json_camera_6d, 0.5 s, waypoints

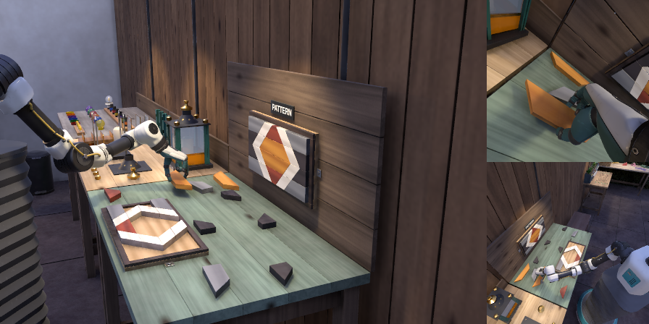R -252 59 1891, 4 96 28, 93 -14 35, 29, tips 15 14 124, 15 73 125, 7 44 68, -9 40 61, -21 40 55. Base. Camera 622, -1 -96 -27
{"arm": {"position": [-0.252, 0.059, 1.891], "rotation": [-0.374, -0.242, 0.895, 0.927, -0.141, 0.349], "gripper": 0.029, "thumb": [0.015, 0.014, 0.124], "index": [0.015, 0.073, 0.125], "middle": [0.007, 0.044, 0.068], "ring": [-0.009, 0.040, 0.061], "little": [-0.021, 0.040, 0.055]}, "base": [0.000, 0.000, 0.000]}

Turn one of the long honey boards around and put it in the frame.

{"arm": {"position": [-0.255, 0.066, 1.835], "rotation": [-0.747, -0.169, 0.643, 0.664, -0.231, 0.711], "gripper": 0.014, "thumb": [0.016, 0.037, 0.120], "index": [0.018, 0.051, 0.119], "middle": [0.007, 0.044, 0.063], "ring": [-0.010, 0.042, 0.057], "little": [-0.021, 0.041, 0.051]}, "base": [0.000, 0.000, 0.000]}
